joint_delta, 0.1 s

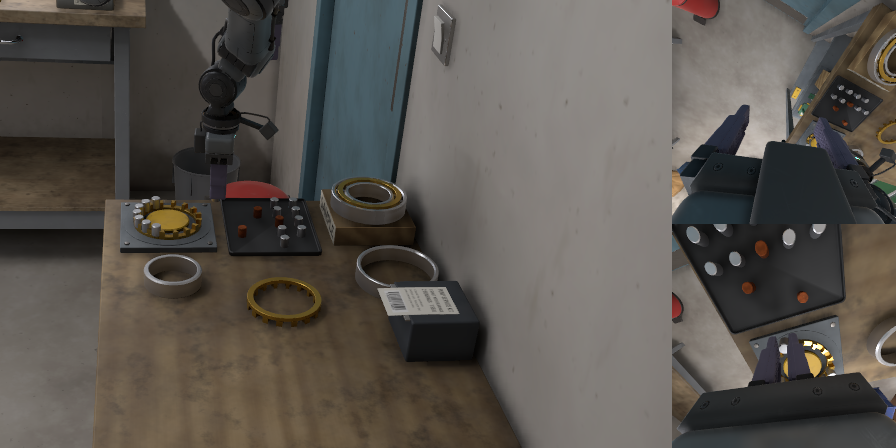R joints 64 48 -117 107 -48 -29 -16, 305 -250 929, 1 0 -100, -37 -93 0, 15. L joints 22 -10 -36 91 12 -115 26, 462 -30 1123, 0 0 -100, 0 -100 0, 94. Torso joints 664. Base. Camera -242 -1711 1726, 42 77 -48, 90 -43 10

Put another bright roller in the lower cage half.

R482551478550535465453498 L500500499500500500500500 B500500500
